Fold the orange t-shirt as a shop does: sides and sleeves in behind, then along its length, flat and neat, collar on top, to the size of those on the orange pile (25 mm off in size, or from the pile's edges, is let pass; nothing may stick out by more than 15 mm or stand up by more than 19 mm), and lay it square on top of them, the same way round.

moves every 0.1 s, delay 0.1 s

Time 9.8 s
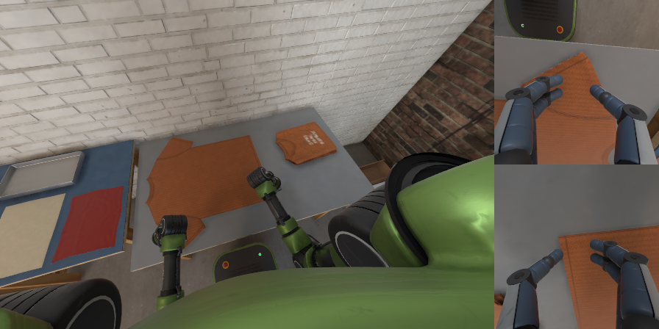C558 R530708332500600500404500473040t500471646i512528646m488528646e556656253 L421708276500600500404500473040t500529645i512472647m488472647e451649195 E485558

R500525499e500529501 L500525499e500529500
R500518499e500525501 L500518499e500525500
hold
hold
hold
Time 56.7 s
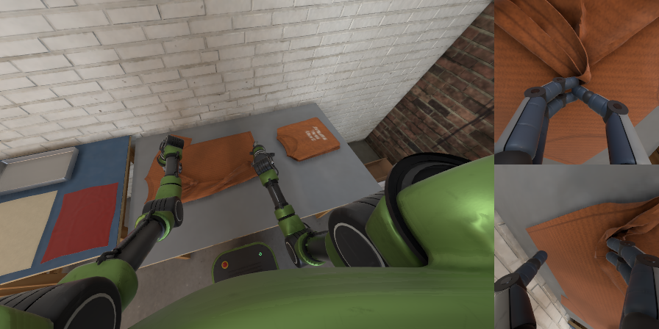C558 R514697392486585551501552415090t500446645i512553647m488553647e551656267 L401706370500600500403500474000t500502641i512495644m488497643e435637290 E485558

hold
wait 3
R501500500500501500500
R502500501499502500500
R503501502499503501500
R504501504499503502500
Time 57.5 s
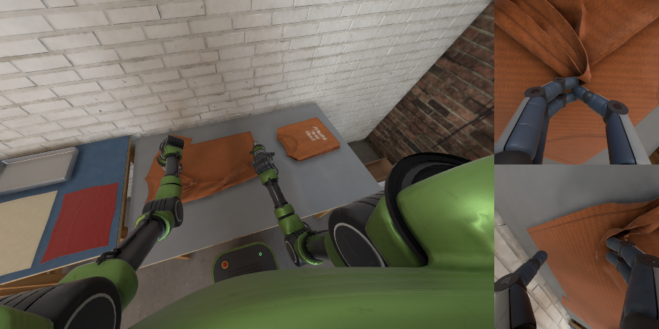C558 R514697393486585551501552414090t500446645i512553647m488553647e551656268 L401706370500600500403500474000t500502641i512495644m488497643e435637290 E485558

R505502505499504502500
R506502506499505502500
R507502506498506502500
R508502506498506503500
R509503505498505502500
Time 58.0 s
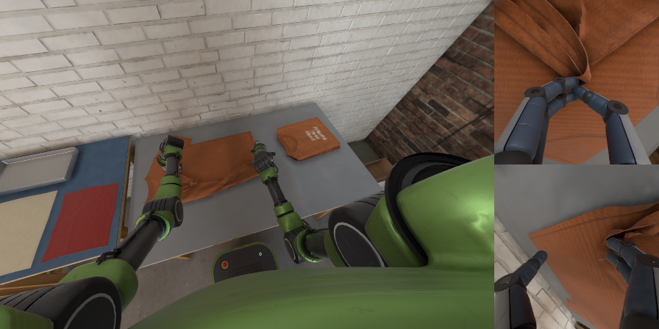C558 R516698395487585550494550414090t500446645i512553647m488553647e550656270 L401706370500600500403500474000t500502641i512495644m488497643e435637290 E485558

R509503504499505502500
R509503504499504502500
R509502504499504503500
R509502504499504502500
R509502504499504502500
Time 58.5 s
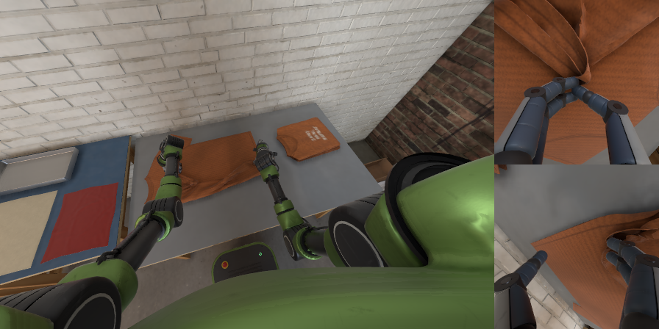C558 R519699397487586549487548413090t500446645i512553647m488553647e550656272 L401706370500600500403500474000t500502641i512495644m488497643e435637290 E485558

R510502504499504502500
R510502504499504502500
R510501504499505502500
R510501503499505502500
R510501503499504502500
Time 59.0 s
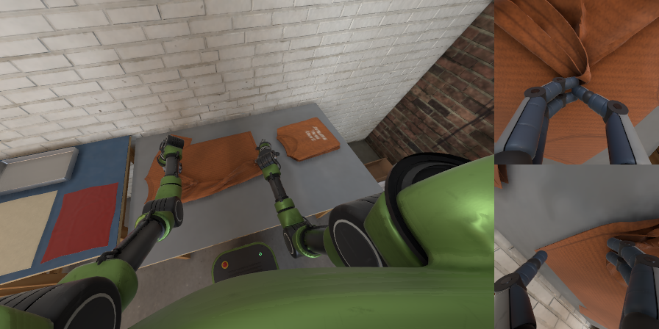C558 R523700399487586549481546413090t500446645i512553647m488553647e550656273 L401706370500600500403500474000t500502641i512495644m488497643e435637290 E485558

R510501503499504502500
R510501503499504502500
R510501503499504502500
R509501502500503502500
R509500502500503502500
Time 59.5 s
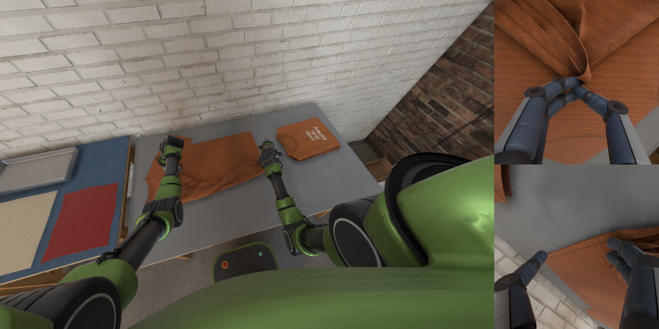C558 R526701401488587548475544414090t500446645i512553647m488553647e550656275 L401706370500600500403500474000t500502641i512495644m488497643e435637290 E485558

R507500501
R506500501500502501500
hold
hold
hold
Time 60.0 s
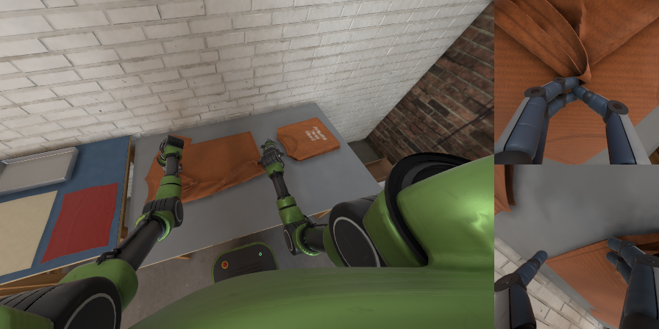C558 R529702402488587548471543415090t500446645i512553647m488553647e550656275 L401706370500600500403500474000t500502641i512495644m488497643e435637290 E485558

hold
R502497500499500500500
R504496501498500500500
R508493502497500499500
R511491502495500499500
R513488502494500499500
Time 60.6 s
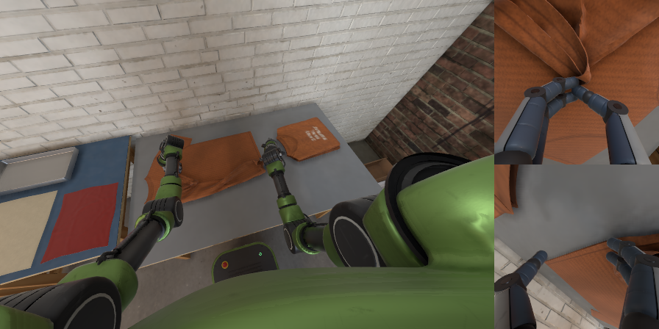C558 R531701402488588546471542414090t500446645i512553647m488553647e550655276 L401706370500600500403500474000t500502641i512495644m488497643e435637290 E485558

R514486502492500499500
R512484502491500498500
R511482502490500497500
R509481499488500497500
R508480497488500497500
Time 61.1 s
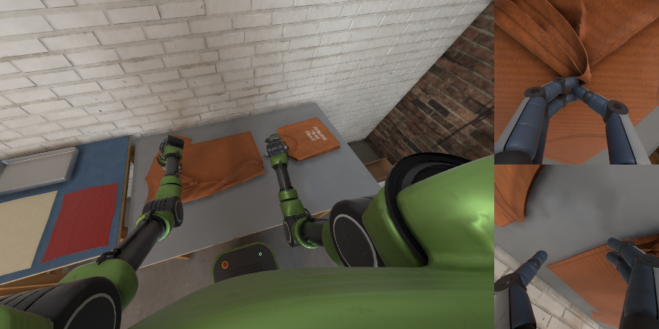C558 R536695403490593536472532410090t500446645i512553647m488553647e550655280 L401706370500600500403500474000t500502641i512495644m488497643e435637290 E485558

R506479495488500497500
R505481494489500497500
R504484494491500498500
R503488495494500498500
R501492497496500499500
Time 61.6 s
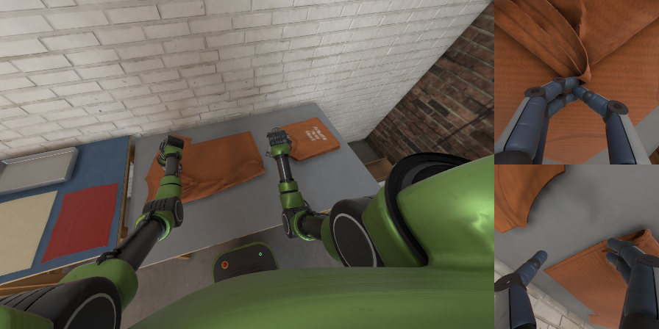C558 R538688401494597522473520406090t500446645i512553647m488553647e549653287 L401706370500600500403500474000t500502641i512495644m488497643e435637290 E485558

hold
hold
hold
hold
L500500500t500488493i500512494m500510495
L499500500t500498499i500504498m500502499
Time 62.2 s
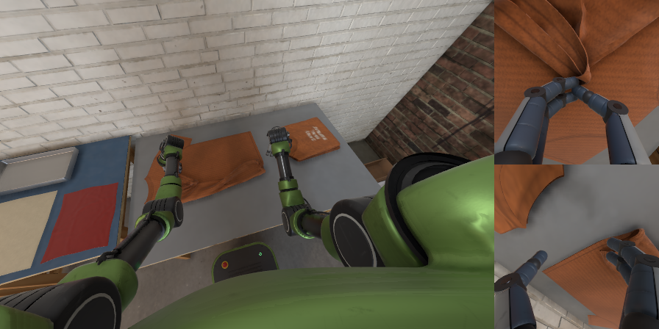C558 R538687401494598520473518405090t500446645i512553647m488553647e549653289 L401706370500600500403500474000t500502641i512495644m488497643e435637290 E485558

L498500502t500509503i500495501m500492502
L497500502t500513504i500492502m500489503
L497499503t500518504i500487502m500488502
L497498504t500510503i500492502m500493502
L497496504502500501500t500508501i500492501m500492501
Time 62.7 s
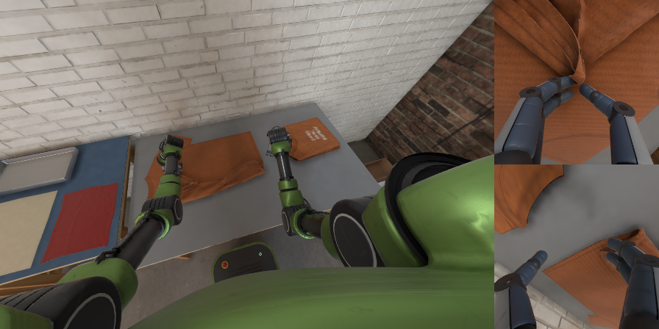C558 R538687401494598520473518405090t500446645i512553647m488553647e549653289 L400706371500600500403500474012t500516645i512486646m488487646e434636291 E485558

L497495504504500501500
L497493504506500501500t500506500i500494500m500492500
L497492504506499501500t500503500i500497500m500496500
L497490504506496501500t500506500i500494500m500493500
L496489503506493501500t500503500i500496500m500497500
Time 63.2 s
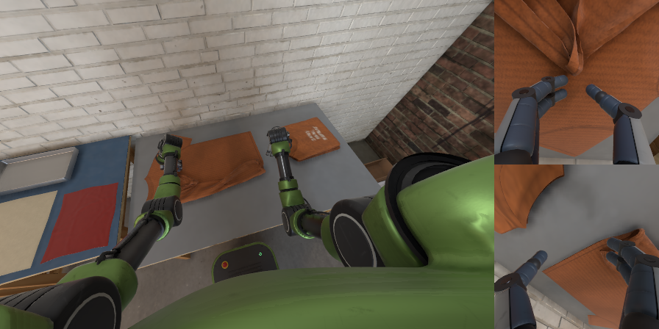C558 R538687401494598520473518405090t500446645i512553647m488553647e549653289 L399704373499600506404500473027t500523646i512479647m488478647e434636291 E485558

L494486502508490501500t500507500i500493500m500493500
L492483500509488501500t500503500i500497500m500497500
L488479497509487501500t500507500i500493500m500493500
L484476492510487501500t500503500i500497500m500497500
L478475486510487500500t500507500i500493500m500493500
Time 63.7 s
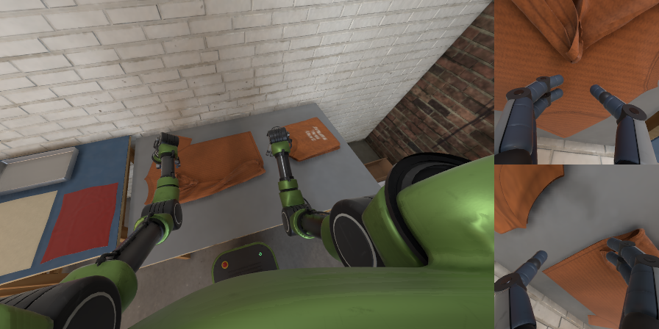C558 R538687401494598520473518405090t500446645i512553647m488553647e549653288 L396698374496599516408503460042t500530646i512471647m488471647e434638288 E485558

L474475481510488500500t500503500i500497500m500497500
L470475477510488499500t500507500i500492500m500493500
L468477474510488499500t500503500i500497500m500497500
L468480473509488499500t500507500i500492500m500492500
L471483474508488498500t500503500i500497500m500496500
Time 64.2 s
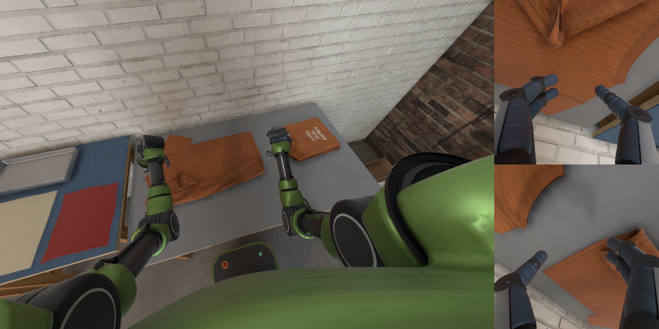C558 R538687401494598520473518405090t500446645i512553647m488553647e549653289 L385689367493596528416510446055t500537646i512464647m488465647e431643280 E485558

R501499499 L477487479506488498500t500508500i500492500m500492500
L483491483505488498500
L490495489503491498500
Lt500502500
hold
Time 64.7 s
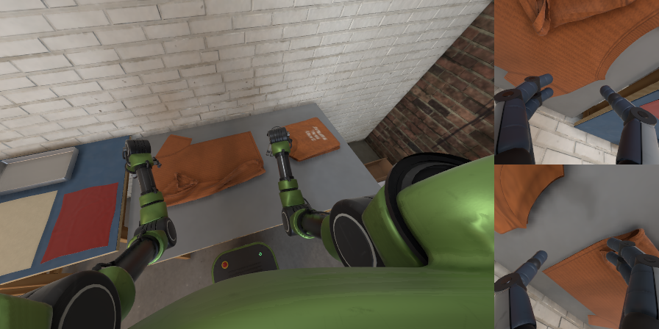C558 R538687401494598520473518405090t500446645i512553647m488553647e549653289 L377685360491593534425516436071t500545646i512457647m488457647e429646274 E485558

hold
hold
L505499497501499499500t500504500i500495500m500495500
L510499494502499498500t500509500i500491500m500491500
L517499489502498496500
L523500485503498495500
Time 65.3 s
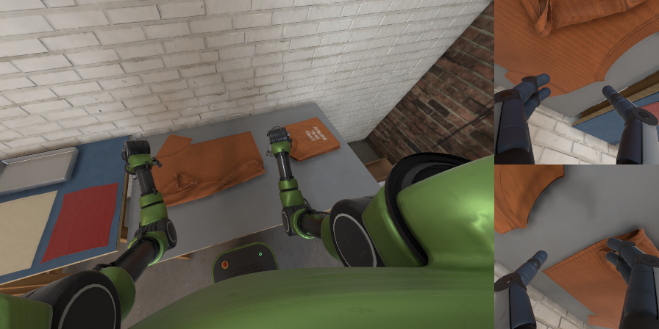C558 R538687401494598520473518405090t500446645i512553647m488553647e549653289 L378685359492593535427518434082t500550646i512451647m488451647e429646273 E485558

L528500483504497493500
R500499499 L531501481504496492500
L532502482505496491500
L532503483505496490500
L530504485505496490500
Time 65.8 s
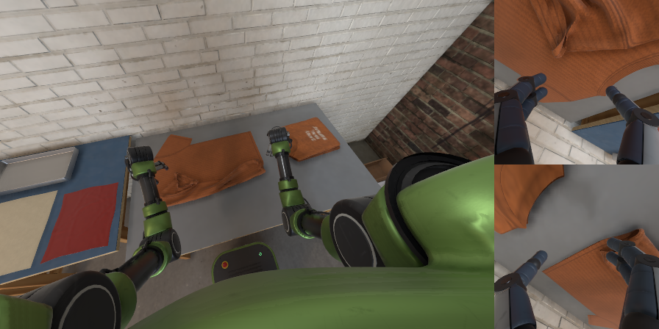C558 R538687401494598520473518405090t500446645i512553647m488553647e549653289 L389685353499592540432529432089t500554646i512448647m488448647e433650266 E485558

L528504487505496490500
L526504489505496490500
L525505490505496490500
L523506492505496491500
L521506494505496491500
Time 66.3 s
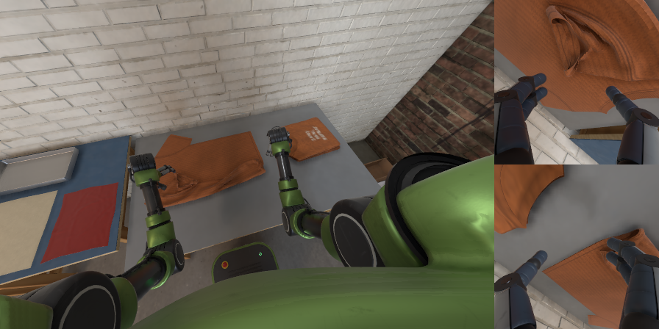C558 R538687401494598520473518405090t500446645i512553647m488553647e549652289 L400687349508588546441542431089t500554646i512448647m488448647e437653258 E485558

L519507496505496490500
L518508499505496491500
L516512501503497493500
L514516502
L512520504
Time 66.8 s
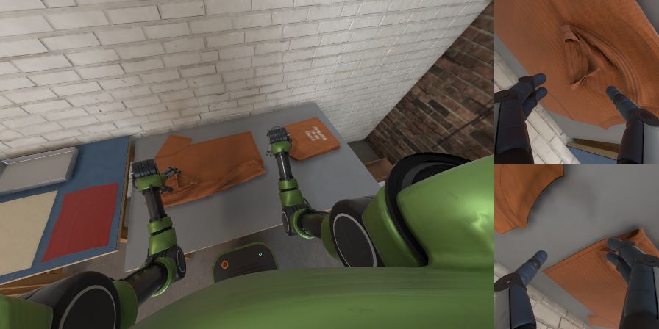C558 R538687401494598520473518405090t500446645i512553647m488553647e549653289 L408691348515584552449552431089t500554646i512448647m488448647e438654253 E485558

L510521504
L507519504
L505515503
L502509502501500500500
hold
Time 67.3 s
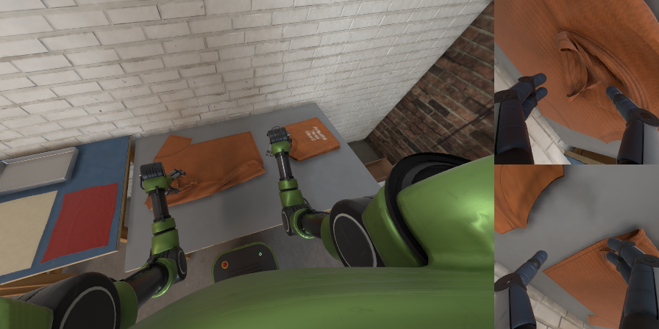C558 R538687401494598520473518405090t500446645i512553647m488553647e549652289 L411698350516584552450552431089t500554646i512448647m488448647e439654252 E485558

hold
L500500499
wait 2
L501500501
L502501502
L504502505
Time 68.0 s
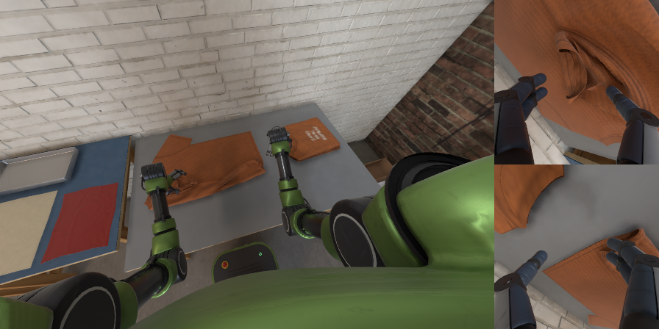C558 R538687401494598520473518405090t500446645i512553647m488553647e549652289 L411699350516584553450553431089t500554646i512448647m488448647e439655252 E485558

L505502507
L506502509
L507502511
L507502512
L507501512
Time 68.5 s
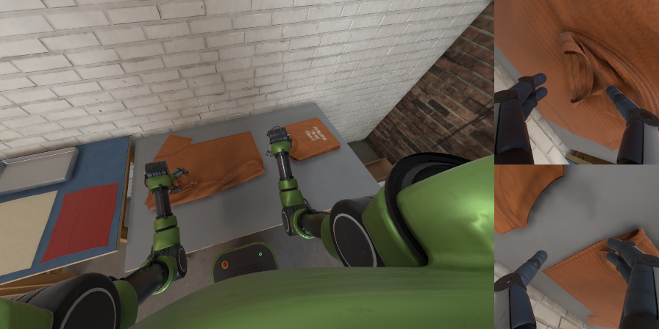C558 R538687401494598520473518405090t500446645i512553647m488553647e549652289 L413700354516584552450553431089t500554646i512448647m488448647e439654254 E485558

L507500513
L508499513500501500500
L508500513
L508500513
L507499513500500500500
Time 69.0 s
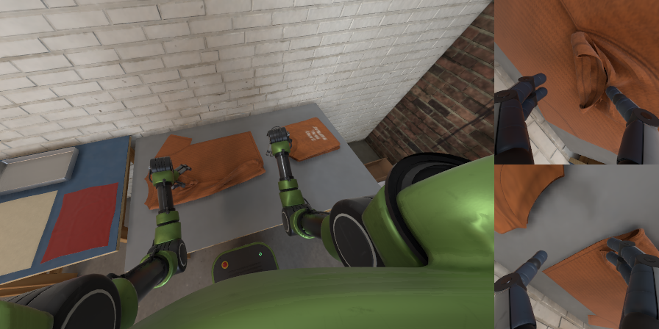C558 R538687401494598520473518405090t500446645i512553647m488553647e549652289 L416701359516584552450552431089t500554646i512448647m488448647e439653259 E485558

L508499513
L508499513
L508499513
L507500513
L508500513
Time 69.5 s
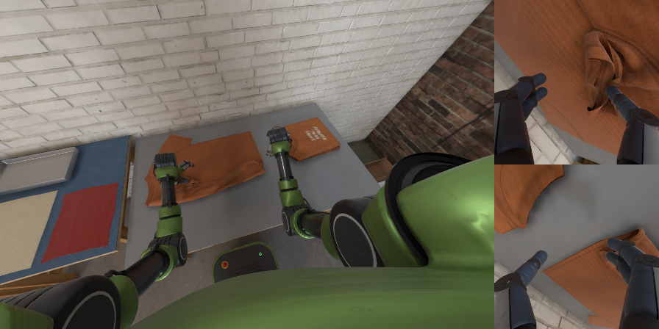C558 R538687401494598520473518405090t500446645i512553647m488553647e549652289 L419701364516584552450552431089t500554646i512448647m488448647e439652263 E485558

L508500513
L508499513
L508500512
L508499513
L508500512
